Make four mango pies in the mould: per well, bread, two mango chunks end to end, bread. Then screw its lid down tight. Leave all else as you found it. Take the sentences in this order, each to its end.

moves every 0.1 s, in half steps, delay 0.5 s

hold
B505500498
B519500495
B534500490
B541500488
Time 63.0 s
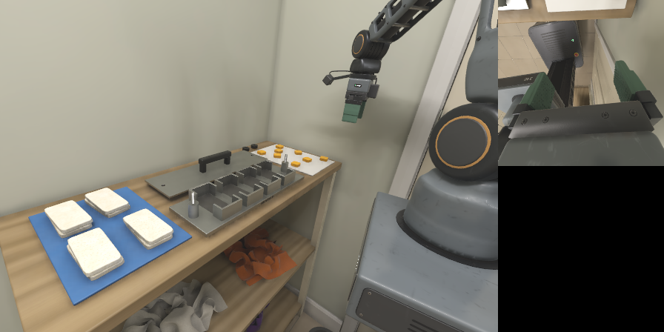C523 R580528423500600500553500585094e590440349

B537500488
B523500492
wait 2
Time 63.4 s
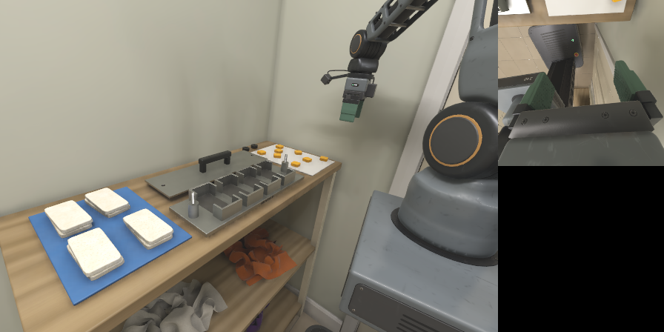C523 R576527427500600500554500584094e584440353

hold
hold
hold
hold
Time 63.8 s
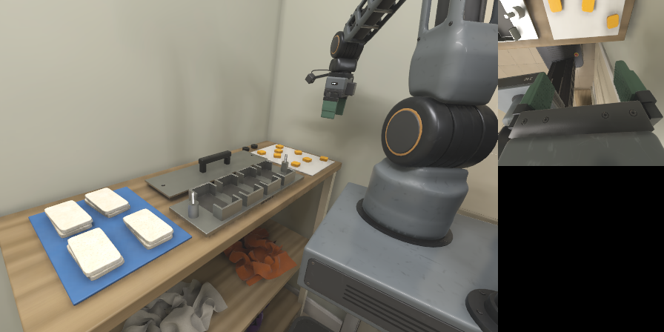C523 R569528434501600500556500583094e576440359

R482502484500500500467
R462504467
R441504446500502500500
R426506432
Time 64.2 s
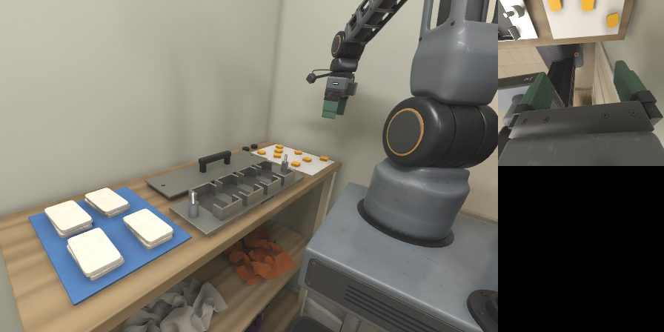C523 R569527433500600500556500583094e576440359

R418510426
R416512425499502502500
R418512426
R418512426499502502500
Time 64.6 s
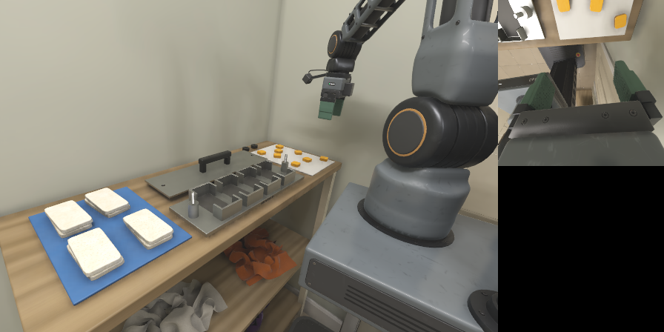C523 R562528427501600500556500583084e576439354

R416514425499502502500
R416516425
R416518425499502502500
R416518425
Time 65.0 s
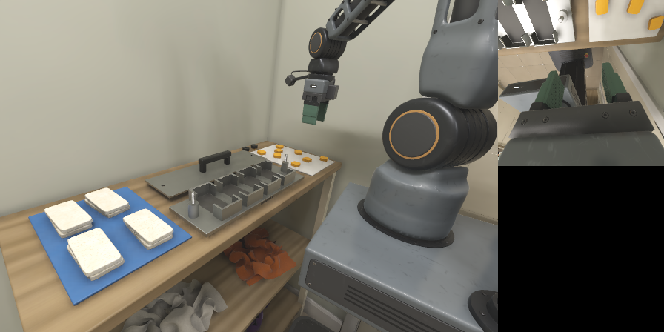C523 R545531412501600500557500582061e576439346

R416520425499502502500
R416522425499504502500
R416524425
R416524425
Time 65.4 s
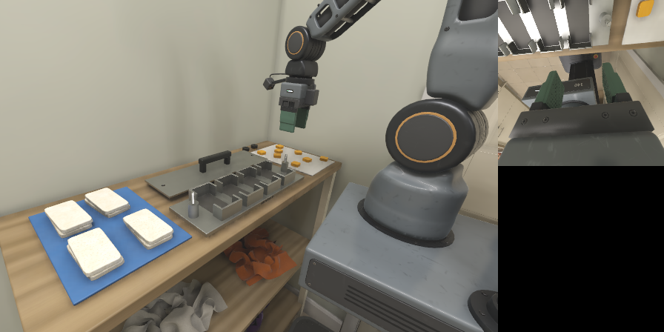C523 R528534396500600500558500581061e576438344

R418524426
R418526426499502502500
R418528426
R418528426500502500500
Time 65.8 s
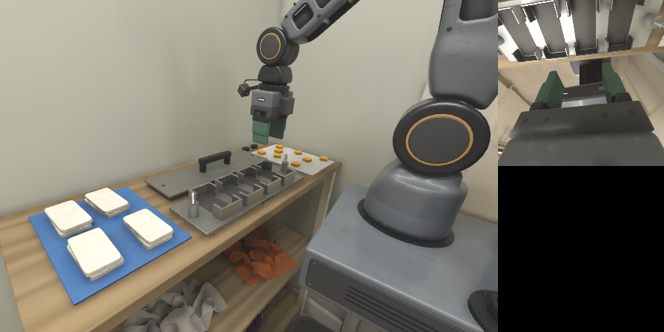C523 R511538381500600500560500580061e570439347

R418530426500502500500
R420530427499502502500
R420532427499502502500
R420532427499502502500
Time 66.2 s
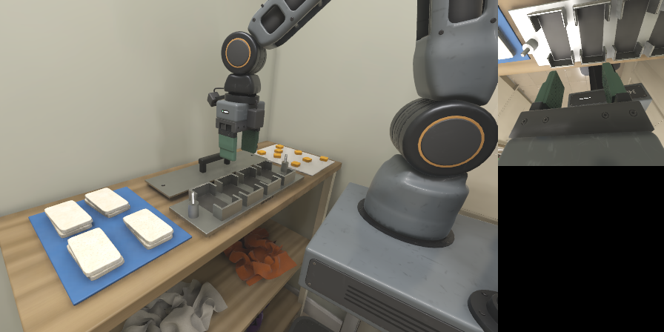C523 R494543366500600500560500580061e558441348

R423534430499502502500
R430532437499502502500
R444526451
R462518467
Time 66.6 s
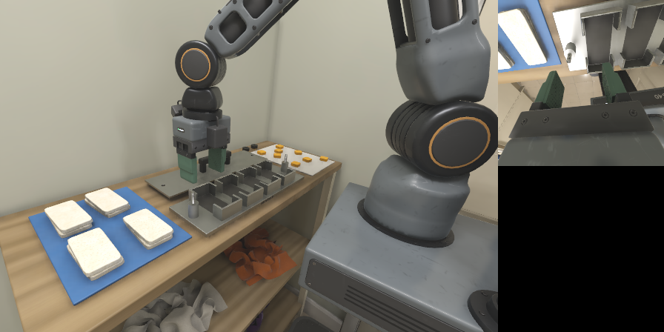C523 R478549350500600501561499579061e543447345

R479508484
hold
hold
hold
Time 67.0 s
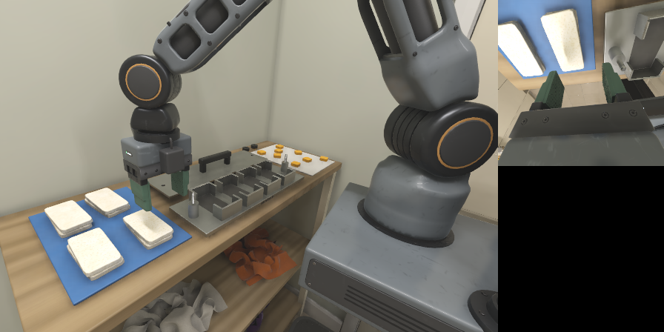C523 R464556337500600501562499578061e530455340

R492516511500502500500
R484534521
R484548521
R489552514
R495544506
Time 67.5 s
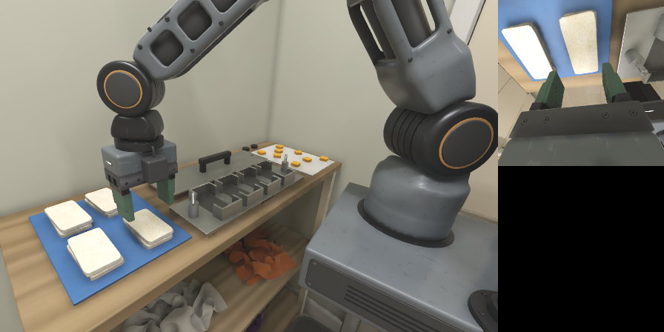C523 R461557335500600500562500578061e528456339

R499530502
R502514501
hold
hold
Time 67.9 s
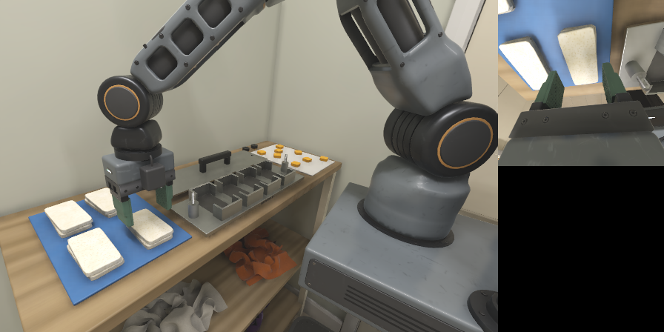C523 R458564339500600500563500578061e522462341

R500500500500500500482
hold
hold
hold
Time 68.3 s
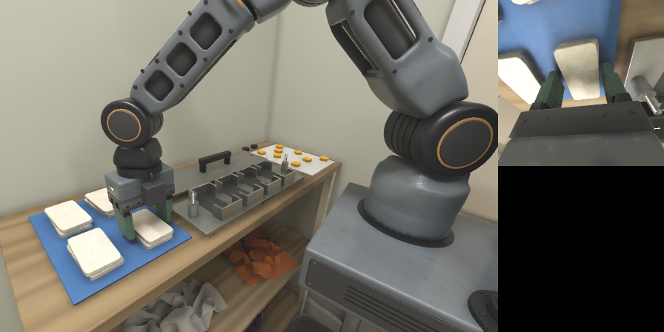C523 R458569339500600500563500578061e520463341

hold
hold
hold
hold
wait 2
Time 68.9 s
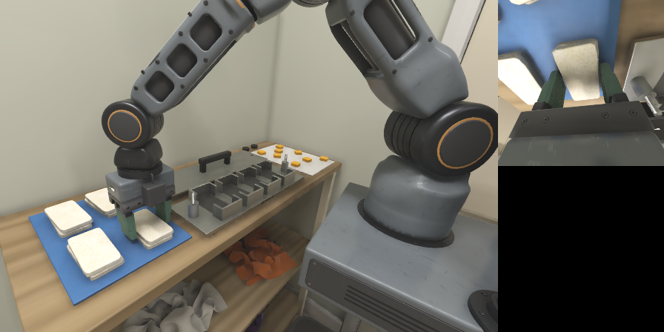C523 R458570339500600500563500578049e520464341

R500482500
R503460502
R516436512500502500500
R532428527
R552438544
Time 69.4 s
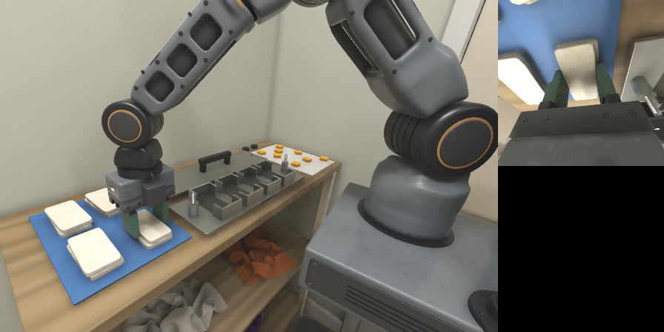C523 R458569339500600500563500578044e520464341

R568458553
R576476559500502500500
R576490562
R571512556
